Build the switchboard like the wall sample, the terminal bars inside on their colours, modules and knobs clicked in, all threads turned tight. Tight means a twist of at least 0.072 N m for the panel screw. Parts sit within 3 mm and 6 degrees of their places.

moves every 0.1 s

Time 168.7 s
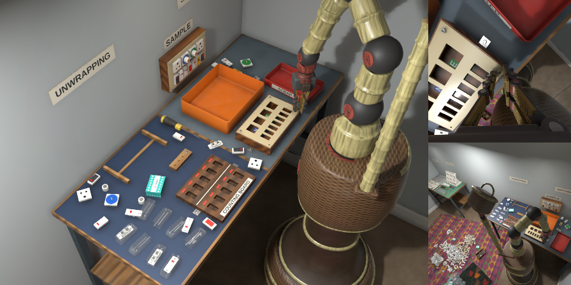C549 R591857610500600500599500515016e608692572

hold
R501499498500500500500
hold
hold
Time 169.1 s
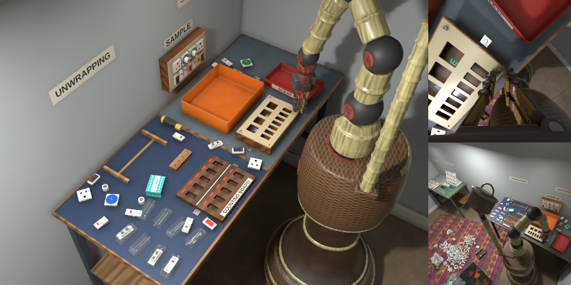C549 R591857609500600500599500516016e608692572

hold
hold
hold
R501498498
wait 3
R501498499500500500484
R500498500
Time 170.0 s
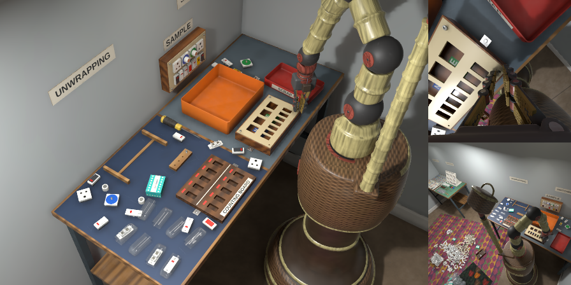C549 R591857609500600500599500516016e608692572

R500498500500501500500
R501499499
R501499498500501500500
R501499498500503500500
